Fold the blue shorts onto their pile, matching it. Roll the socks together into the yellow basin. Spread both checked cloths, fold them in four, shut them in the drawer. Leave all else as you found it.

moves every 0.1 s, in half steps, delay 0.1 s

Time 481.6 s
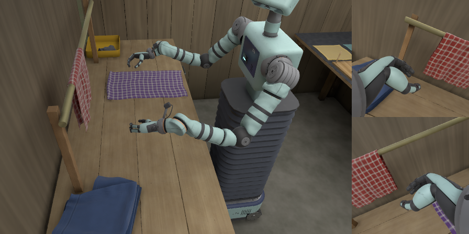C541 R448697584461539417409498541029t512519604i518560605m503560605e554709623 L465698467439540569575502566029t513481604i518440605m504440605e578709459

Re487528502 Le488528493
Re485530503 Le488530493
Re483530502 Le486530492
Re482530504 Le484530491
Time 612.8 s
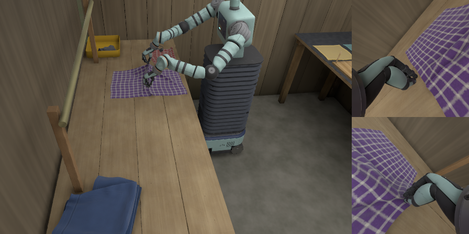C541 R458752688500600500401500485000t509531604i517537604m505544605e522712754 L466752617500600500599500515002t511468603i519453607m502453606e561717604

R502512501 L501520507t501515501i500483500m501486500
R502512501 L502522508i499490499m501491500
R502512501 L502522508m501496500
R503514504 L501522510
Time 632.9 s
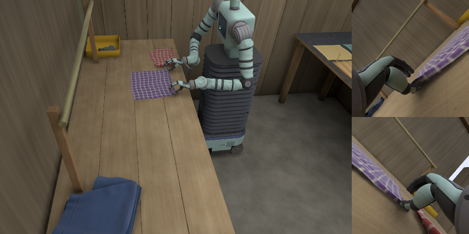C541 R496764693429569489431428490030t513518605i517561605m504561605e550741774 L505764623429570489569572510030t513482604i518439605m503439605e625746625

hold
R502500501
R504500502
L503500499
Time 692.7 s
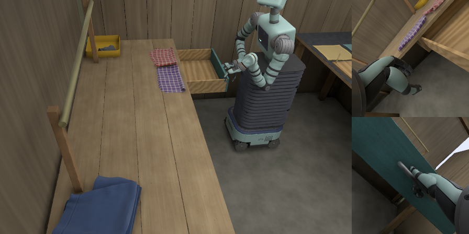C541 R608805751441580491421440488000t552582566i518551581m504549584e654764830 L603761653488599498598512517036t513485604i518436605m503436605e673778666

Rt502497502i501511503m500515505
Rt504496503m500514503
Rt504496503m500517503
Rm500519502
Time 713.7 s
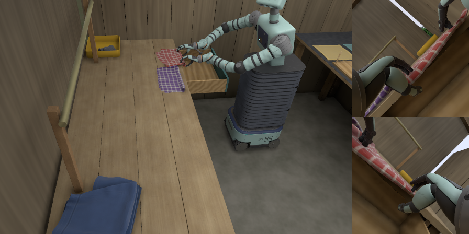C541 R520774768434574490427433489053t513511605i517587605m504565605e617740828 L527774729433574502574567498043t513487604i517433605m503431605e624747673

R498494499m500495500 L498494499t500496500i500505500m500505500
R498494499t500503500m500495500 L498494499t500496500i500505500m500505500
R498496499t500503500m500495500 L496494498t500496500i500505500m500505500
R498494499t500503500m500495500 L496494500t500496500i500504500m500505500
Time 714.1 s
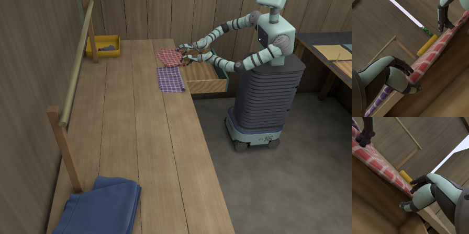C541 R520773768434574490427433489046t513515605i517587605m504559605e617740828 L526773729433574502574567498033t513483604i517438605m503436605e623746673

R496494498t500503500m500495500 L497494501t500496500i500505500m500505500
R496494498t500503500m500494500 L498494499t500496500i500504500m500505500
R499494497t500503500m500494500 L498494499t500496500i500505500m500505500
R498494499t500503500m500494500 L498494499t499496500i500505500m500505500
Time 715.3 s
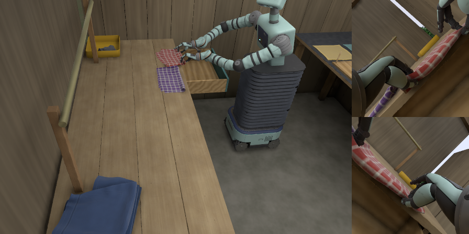C541 R517769768434574490427433489026t513525605i517587605m504539606e615738827 L523769729433574502574567498003t513470605i518454606m503454606e622744674

Rt500504500 Lt500492499i500508498m500507499
Rt500505500 Lt501488496i499509497m501505497
R501498498t500505500 Lt503473488i498518492m501510494
Rt500505500 Lt505461478i497527486m502515491
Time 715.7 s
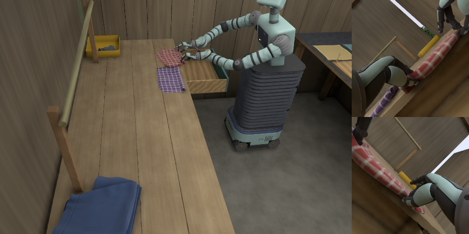C541 R517769768434574490427433489022t513529605i517587605m504539606e615738827 L523769729433574502574567498001t513469606i518456606m503457607e622744674

Rt500506499 Lt506459475i497528484m502515491
Rt500507499
Rt500507499 Lm502515491
Rt500507499
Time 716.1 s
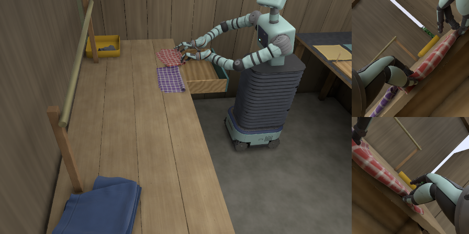C541 R517769768434574490427433489019t513532605i517587605m504541607e614738827 L523769729433574502574567498000t513469606i518457606m504457606e622744674

R504500500t500506499i500499500m500496498
R511500501t501517493i500489503m500492495 Lt505459475
R517500502t503531484i500479503m501487492e504496509
R520500502t505537476i499473502m502484490
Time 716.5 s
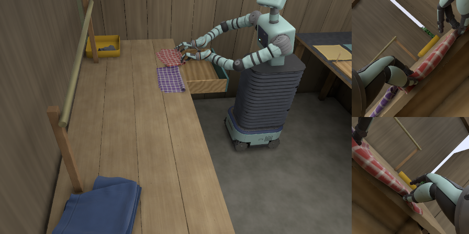C541 R518769768434574490427433489010t514538604i517581607m502540607e615737828 L523769729433574502574567498000t513469606i518457606m503457606e622744674

R521500503t503527481i499480500
R521498503t500512491i500487499m501494496
R520498502t501510492m500499499
hold
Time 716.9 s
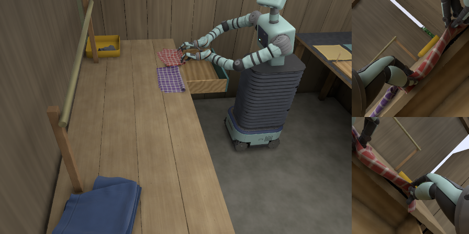C541 R522769769434574490427433489000t516558595i517568608m505526598e618738830 L523769729433574502574567498000t513469606i518457606m503457606e622744674

R504500500
L501500498
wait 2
Rt499498500i500490499m499509504
Rt497474508i500494498m499523507
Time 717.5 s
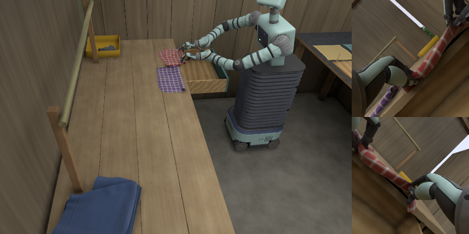C541 R523769769434574490427433489000t517558595i517568608m505527598e618738831 L523769729433574502574567498000t513469606i518457606m503457606e622744674

Rt497462510i500498498m499535507
Rt497459508i500502498m500528504
Rt498474503i500503498m500519500
Rm500515499
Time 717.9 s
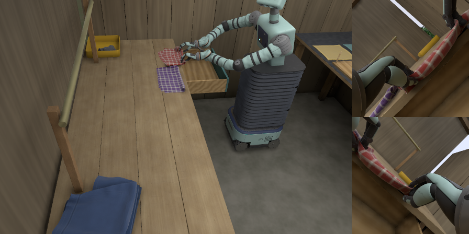C541 R523769769434574490427433489030t513520605i518566606m504560605e618738831 L523769729433574502574567498000t513469606i518457606m503457606e622744674

Rt500496500m500512499
Rt500499500
Ri500499500
Rm500501500
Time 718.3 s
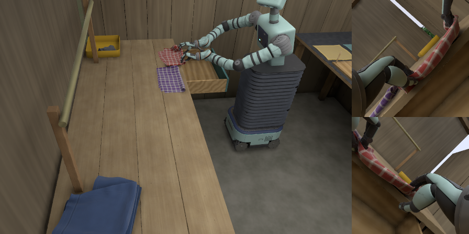C541 R523769769434574490427433489044t513513605i518567605m503572604e618738831 L523769729433574502574567498000t513469606i518457606m503457606e622744674

Rm500499501
Ri500498501m501497501
Rm501496501
Rm500496501
Ri499499500m500496500
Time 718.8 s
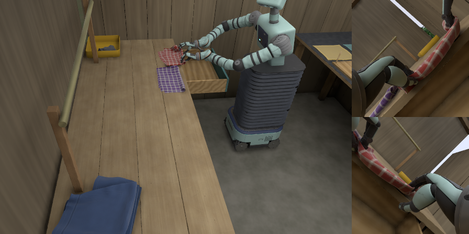C541 R523769769434574490427433489042t513513605i518565606m504569605e618738831 L523769729433574502574567498000t513469606i518457606m503457606e622744674

Rm500497500
Rm500497500
R498500499m500498500
R497500501i500501500
R497502501
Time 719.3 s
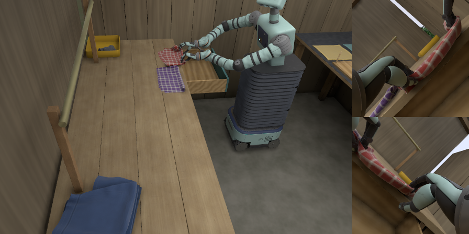C541 R523769769434574490427433489040t513513605i517564605m504566606e618738830 L523769729433574502574567498000t513469606i518457606m503457606e622744674

R496502500
R496502500i500501500m500499499
R496502500
R496502500i500501500
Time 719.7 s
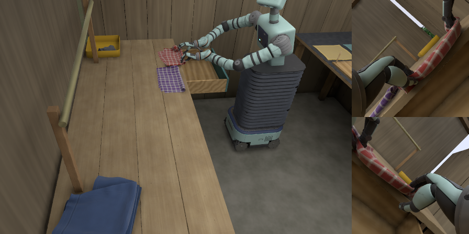C541 R521770769434574490427433489040t513513605i518565605m504565605e617738830 L523769729433574502574567498000t513469606i518457606m503457606e622744674

R496500500
R495500502
R495502502m500501501
hold
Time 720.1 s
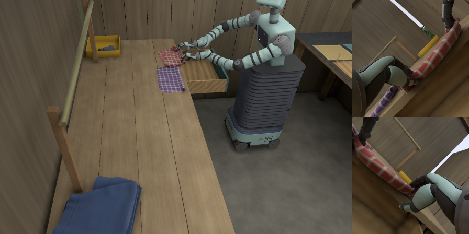C541 R520770769434574490427433489040t513513605i518566605m503565605e617738829 L523769729433574502574567498000t513469606i518457606m503457606e622744674

R498500499
hold
hold
hold
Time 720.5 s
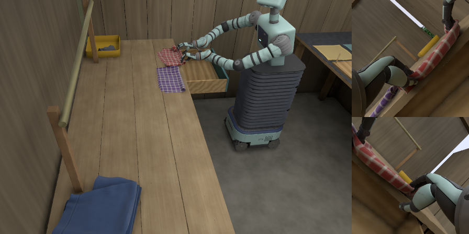C541 R519770769434574490427433489040t513513605i518566605m503566606e616738829 L523769729433574502574567498000t513469606i518457606m503457606e622744674

R510500503
R516500504
R519500503
R518502505i499500500
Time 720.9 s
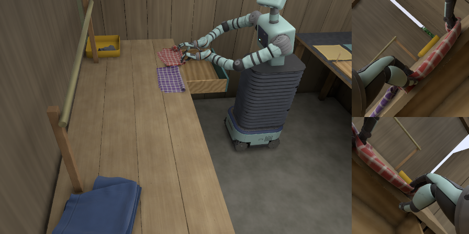C541 R522770770434574490427433489041t513513605i518566605m503566606e618738830 L523769729433574502574567498000t513469606i518457606m503457606e622744674

R518502505
R518502505m500500499e508498511
R518502505e506496510 Le495494497
R516502504
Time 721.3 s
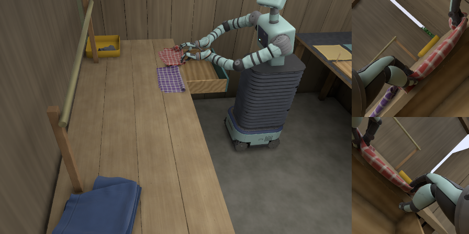C541 R525771771434574490427433489041t513513605i518566606m503565605e620738833 L523769729433574502574567498000t513469606i518457606m503457606e621743674

R512500502i499499499
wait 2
Rm501500501
Ri500506501m500493501
Ri500507501m500490503
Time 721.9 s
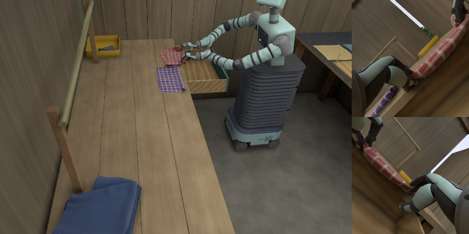C541 R527771771434574490427433489041t513513605i518567605m503565605e621738833 L523769729433574502574567498000t513469606i518457606m503457606e621743674

Rm500489501
Rm500488499
hold
hold
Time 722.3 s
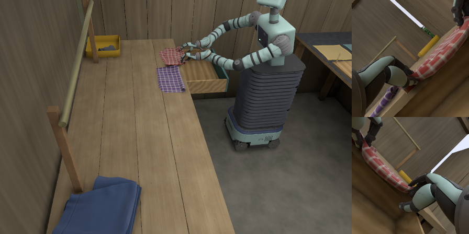C541 R527771772434574490427433489037t513513605i518573606m503551606e621738834 L523769729433574502574567498000t513469606i518457606m503457606e621743674

hold
hold
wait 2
R513496501t500496500i500496500m500519500
R527494501t500494500i500498500
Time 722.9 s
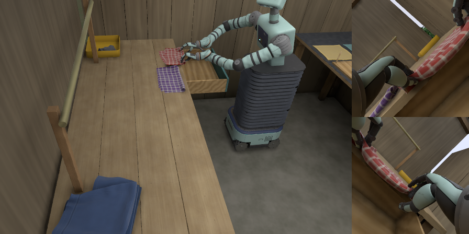C541 R528771772434574490427433489038t513512605i518573606m503552606e621738834 L523769729433574502574567498000t513469606i518457606m503457606e621743674

R531494501t500495500m500516500
R529496502m500510500
R520496502
R513498501
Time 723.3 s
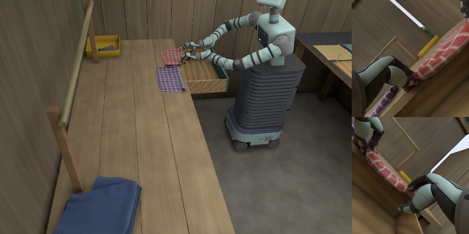C541 R533770772434574490427433489051t513507605i518571606m503570606e625738837 L523769729433574502574567498000t513469606i518457606m503457606e621743674

hold
R504498497
hold
hold
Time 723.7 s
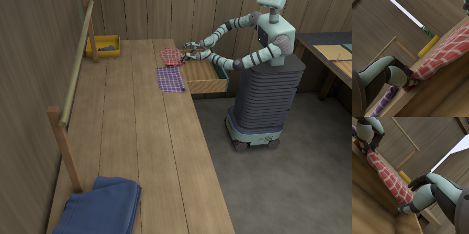C541 R534770772434574490427433489052t513507605i518571606m503571606e625738837 L523769729433574502574567498000t513469606i518457606m503457606e621743674

hold
hold
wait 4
R496504498t500495500i500505500m500505500
R492508498t500489500i500511500m500511500
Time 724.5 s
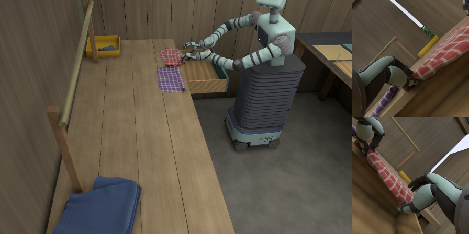C541 R534770772434574490427433489054t513506605i518573606m503573606e625739837 L523769729433574502574567498000t513469606i518457606m503457606e621743674

R486512497t500489500i500511500m500511500
R481512497e485502485
R478510495e484500484
R477506492e485502482
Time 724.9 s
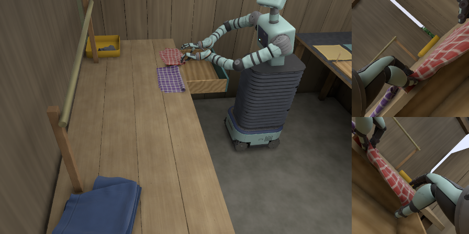C541 R529773771434574490427433489076t513495605i518584606m503583606e622739834 L523769729433574502574567498000t513469606i518457606m503457606e621743674

R476502494e485502482
R476500494e485502482
R474500493e483500481
R473502494e483500481
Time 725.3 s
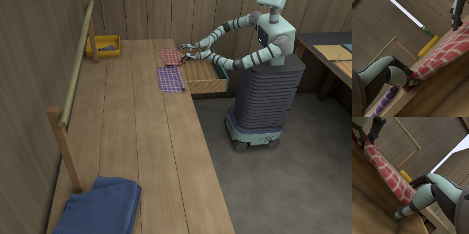C541 R524774770434574490427433489076t513495605i518584606m503583606e619740830 L523769729433574502574567498000t513469606i518457606m503457606e621743674

R473500494e483500481
R475498495e485498482
R475494495e484496484
R478492495e484494484
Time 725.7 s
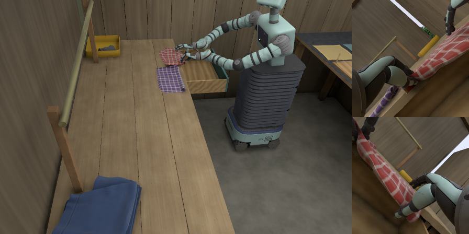C541 R518773769434574490427433489076t513495605i518584606m503583606e616739827 L523769729433574502574567498000t513469606i518457606m503457606e621743674

R482492495e487494486
R488494498e491496491
R494496499e494498494
hold
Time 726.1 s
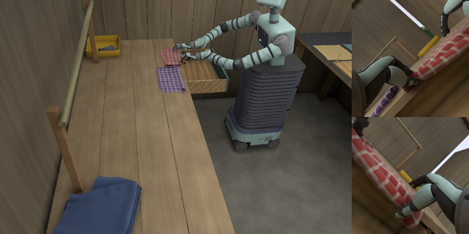C541 R514772769434574490427433489076t513495605i518584606m503583606e614738825 L523769729433574502574567498000t513469606i518457606m503457606e621743674

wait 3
R503498499t500504500i499497500m501496500
R504496500
R504496500t500504500m500496500
R504496500t500503500i500498500m500496500
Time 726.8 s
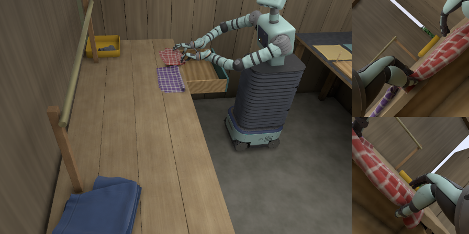C541 R515772769434574490427433489069t513499605i517581606m504580606e614738825 L523769729433574502574567498000t513469606i518457606m503457606e621743674

R504496500t500504500m500496500
R504496500i500498500m500496500
R504496500t500503500i500498500m500495500
R504496500t500503500m500495500
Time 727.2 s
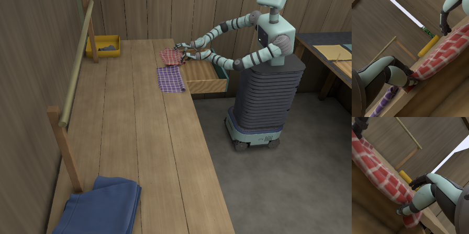C541 R515771769434574490427433489062t513503605i517578606m504575606e614738826 L523769729433574502574567498000t513469606i518457606m503457606e621743674

R504496500t500503500i500498500m500495500
R503496499t500503500m500495500
R504496497t500503500m500495500
R505496498t500503500i500498500m500494500
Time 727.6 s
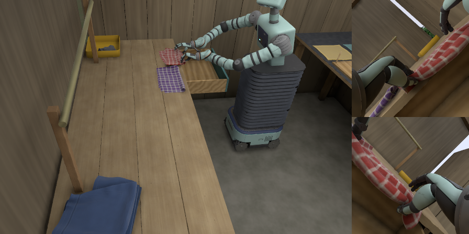C541 R516771769434574490427433489055t513506605i517576606m504569606e614737826 L523769729433574502574567498000t513469606i518457606m503457606e621743674

R504496500t500503500m500494500
R504496500t500504500m500494500
R504496500i500498500m500494500
R504496500t500504500m500494500
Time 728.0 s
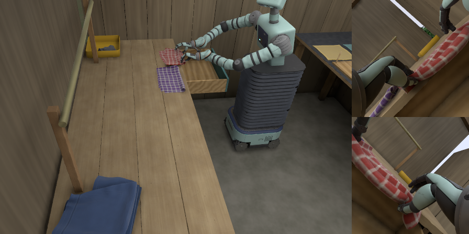C541 R517770769434574490427433489046t513509605i517575606m504562606e615737827 L523769729433574502574567498000t513469606i518457606m503457606e621743674

R505496498t500504500m500494500
R504496500t500504500i500498500m500494500
R504496500t500504499i500498499m500494499
Rt500504499m500494499
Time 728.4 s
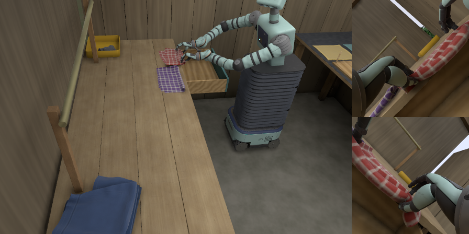C541 R517769769434574490427433489037t513513605i517572606m504554606e615737828 L523769729433574502574567498000t513469606i518457606m503457606e621743674

R503496499t500504500i501497500m500494500
R504496500t500504500i501495500m500495500
R504496500i500495500m500495500
R505496498t500504500i500495500m500495500
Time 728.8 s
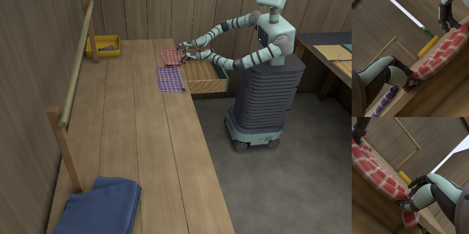C541 R518769769434574490427433489027t513518604i518568605m504547605e615737828 L523769729433574502574567498000t513469606i518457606m503457606e621743674

R505496498t500504500i500495500m500495500
R504496500t500504500i500495500m500495500
R504496500t500504500i500495500m500494500
Rt499504500i500495500
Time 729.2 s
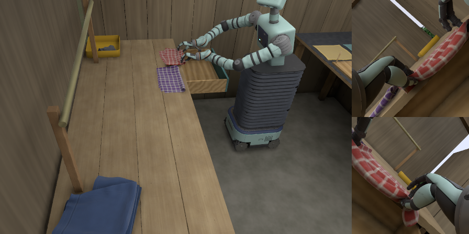C541 R518768769434574490427433489017t513522604i518562605m504541606e615736829 L523769729433574502574567498000t513469606i518457606m503457606e621743674

R503498499t499504500i500495500
Rt500505500i500495500
Rt500505500i500495500
Rt500505500i500495500
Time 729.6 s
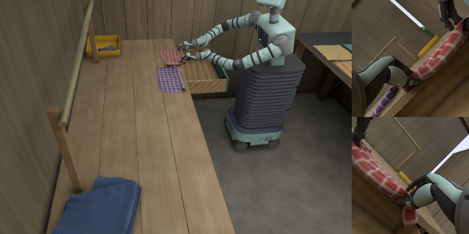C541 R519768769434574490427433489008t513527605i518556605m504538606e615736829 L523769729433574502574567498000t513469606i518457606m503457606e621743674

Rt500505500i500495500
Rt500506500i500495500
Rt500507500i500494500
Rt500507499i500494500
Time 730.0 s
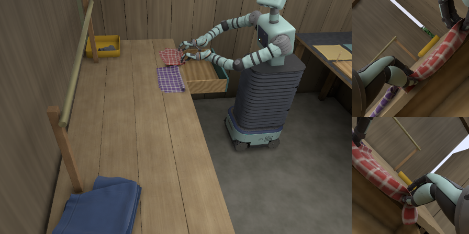C541 R519768769434574490427433489001t513530605i518550606m504539606e615736829 L523769729433574502574567498000t513469606i518457606m503457606e621743674

Rt500508499i500494500
Rt499509499i500494499
Rt499504499i500493498
Rt500506498i499496499m500496498
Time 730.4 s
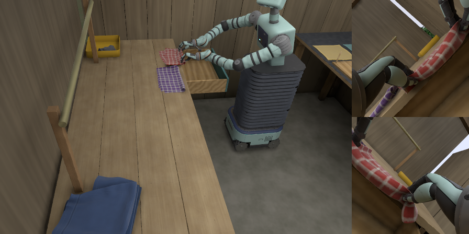C541 R519768769434574490427433489000t513533606i518545606m503541607e615736829 L523769729433574502574567498000t513469606i518457606m503457606e621743674

Rt501521493i498487495m501492495
Rt503535484i497479490m501488492
Rt505544475i497472484m502484490
hold
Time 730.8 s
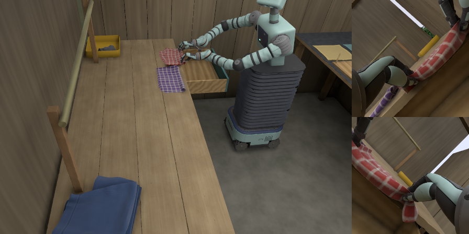C541 R519768769434574490427433489000t514534606i518544606m504541607e615736829 L523769729433574502574567498000t513469606i518457606m503457606e621743674

Rt505542475
hold
R501498498 L501498498
R498490499 L501490498501500498500
R496478498500500496500 L501478498499500497500
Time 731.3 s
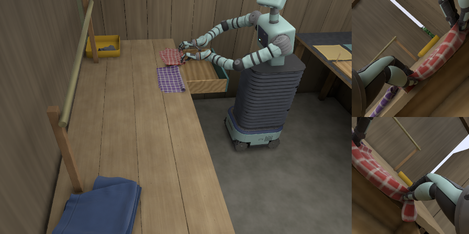C541 R518767769434574490427433489000t514535606i518544606m503539606e615736829 L523768729433574502574567498000t513469606i518457606m503457606e621743673

R496466500501500494500 L501464498498500495500
R494460499501500494500 L503456499499500493500
R495456497500500491500e482458504 L503454499500500491500
R498454499500500491500e483454506 L501454498500500491500
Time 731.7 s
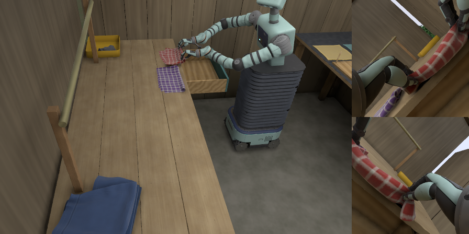C541 R517760769437577490424436489000t514535606i518545606m503539606e612729830 L523761729437577502577563498000t513469606i518457606m503457606e619740672

R501454498502500492500 L502452496500500491500
R502454496502500492500 L503452495500500491500
R503452495501500489500 L504452493500500491500
R505452491501500489500 L505452491500500491500e486474492
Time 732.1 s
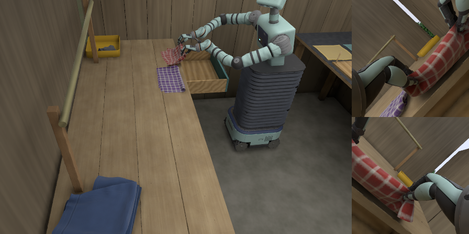C541 R517751769442581491420442488000t514535606i518545606m503539606e610720831 L523751728442582502582558498000t513469606i518457606m503457606e617736671

R505454491503500490500 L506454489500500491500
R506454489502500492500 L506456489499500490500
R509454487500500491500 L508456486499500493500
R511454483500500491500 L510454482499500493500
